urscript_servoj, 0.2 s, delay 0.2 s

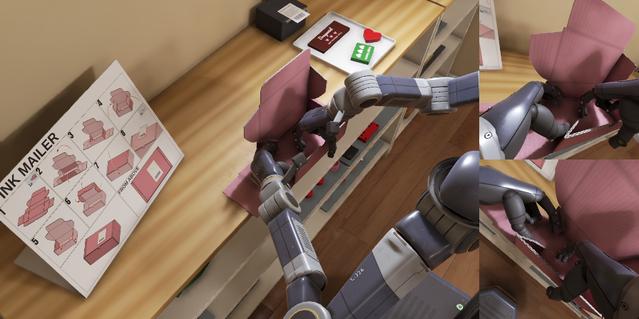R joints 12 43 -63 100 22 -98 49, 439 8 825, -20 0 -98, 97 16 -20, 62, tips 15 8 124, 23 85 125, 6 85 125, -10 41 66, -21 39 60. L joints 70 62 -114 99 99 -11 20, 483 87 829, 1 -82 -57, -100 4 -7, 46, tips 15 -17 125, 23 -78 125, 6 -77 125, -10 -41 65, -22 -40 59. Torso joints 514. Base. Camera 82 767 1816, 38 -48 -79, -77 -63 1
servoj([0.2085, 0.7453, -1.0943, 1.7405, 0.3839, -1.7178, 0.8605]) # right
rq_move(90) # right
set_thumb([0.015, 0.008, 0.124]) # right
set_index([0.023, 0.085, 0.125]) # right
set_middle([0.006, 0.085, 0.125]) # right
set_ring([-0.010, 0.041, 0.066]) # right
set_little([-0.021, 0.039, 0.060]) # right
servoj([1.2196, 1.0862, -1.9883, 1.7288, 1.7291, -0.1946, 0.3412]) # left
rq_move(134) # left
set_thumb([0.015, -0.017, 0.125]) # left
set_index([0.023, -0.078, 0.125]) # left
set_middle([0.006, -0.077, 0.125]) # left
set_ring([-0.010, -0.041, 0.065]) # left
set_little([-0.022, -0.040, 0.059]) # left
set_torso([0.514])
set_base([0.000, 0.000, 0.0000])

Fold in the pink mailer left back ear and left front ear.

servoj([0.2074, 0.7304, -1.0930, 1.7073, 0.4179, -1.7230, 0.8516]) # right
rq_move(87) # right
set_middle([0.007, 0.087, 0.128]) # right
servoj([1.3951, 0.9659, -1.8507, 1.6670, 1.8851, -0.4762, 0.0371]) # left
rq_move(107) # left
set_thumb([0.015, -0.011, 0.125]) # left
set_index([0.023, -0.082, 0.125]) # left
set_middle([0.006, -0.082, 0.125]) # left
set_little([-0.022, -0.040, 0.060]) # left
set_torso([0.513])
set_base([0.000, 0.000, 0.0001])
